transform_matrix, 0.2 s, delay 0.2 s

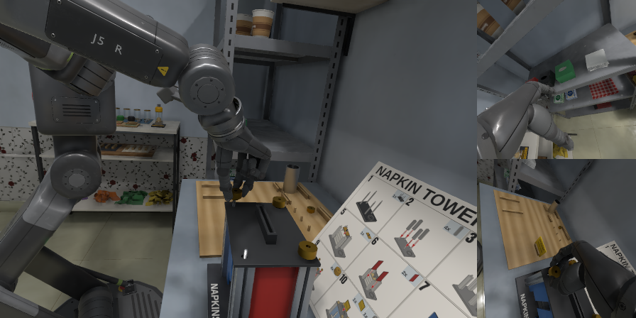R 248 -480 202, 1 0 -100, 91 42 1, 17, tips 14 29 124, 24 60 125, 6 63 125, -10 43 56, -22 42 51. L 338 426 400, 0 0 -100, -100 0 0, 96, tips 15 12 123, 21 -106 124, 4 -106 125, -13 -107 122, -28 -104 102. Base. Camera 39 -859 399, 46 83 -30, 88 -46 9
right matrix: -0.422 0.906 0.011 0.248 0.906 0.422 0.004 -0.480 -0.001 0.012 -1.000 0.202; gripper: 0.017; thumb: 0.014 0.029 0.124; index: 0.024 0.060 0.125; middle: 0.006 0.063 0.125; ring: -0.010 0.043 0.056; little: -0.022 0.042 0.051
left matrix: 0.001 -1.000 0.001 0.338 -1.000 -0.001 0.002 0.426 -0.002 -0.001 -1.000 0.400; gripper: 0.096; thumb: 0.015 0.012 0.123; index: 0.021 -0.106 0.124; middle: 0.004 -0.106 0.125; ring: -0.013 -0.107 0.122; little: -0.028 -0.104 0.102
base: 0.000 0.000 0.000

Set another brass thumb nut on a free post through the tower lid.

right matrix: -0.423 0.906 0.009 0.248 0.906 0.423 0.004 -0.479 0.000 0.010 -1.000 0.196; gripper: 0.002; thumb: 0.016 0.045 0.120; index: 0.023 0.052 0.122; middle: 0.006 0.055 0.122; little: -0.021 0.042 0.051
left matrix: 0.001 -1.000 0.000 0.338 -1.000 -0.001 0.002 0.425 -0.002 0.000 -1.000 0.400
